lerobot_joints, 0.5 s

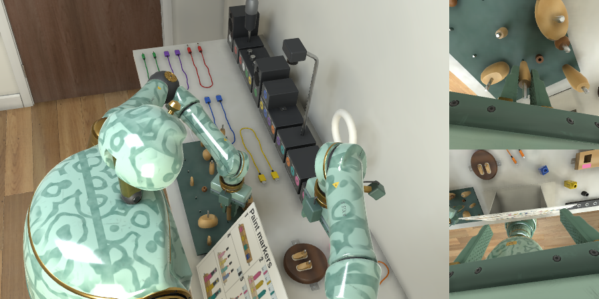R joints 136 33 -101 103 -94 115 -150, 411 -130 456, 0 0 -100, 0 -100 0, 110. L joints 78 56 -104 119 90 -83 -47, 372 248 73, 0 0 -100, 66 -75 0, 18. Torso joints 338. Base. Camera 1 -618 1322, 26 64 -72, 94 -33 4
{"right_j1.pos": 136.0, "right_j2.pos": 32.9, "right_j3.pos": -100.9, "right_j4.pos": 102.9, "right_j5.pos": -94.0, "right_j6.pos": 115.2, "right_j7.pos": -150.3, "right_grip.pos": 100, "left_j1.pos": 78.4, "left_j2.pos": 56.5, "left_j3.pos": -103.6, "left_j4.pos": 119.0, "left_j5.pos": 89.8, "left_j6.pos": -83.4, "left_j7.pos": -46.8, "left_grip.pos": 16, "t1.pos": 337.9, "forward.pos": 0.0, "left.pos": 0.0, "turn_left.pos": 0.0}

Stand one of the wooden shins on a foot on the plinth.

{"right_j1.pos": 136.0, "right_j2.pos": 32.9, "right_j3.pos": -100.9, "right_j4.pos": 102.9, "right_j5.pos": -94.0, "right_j6.pos": 115.2, "right_j7.pos": -150.3, "right_grip.pos": 100, "left_j1.pos": 91.2, "left_j2.pos": 48.6, "left_j3.pos": -100.4, "left_j4.pos": 118.2, "left_j5.pos": 107.9, "left_j6.pos": -94.3, "left_j7.pos": -29.6, "left_grip.pos": 0, "t1.pos": 338.0, "forward.pos": 0.2, "left.pos": -0.1, "turn_left.pos": 0.0}
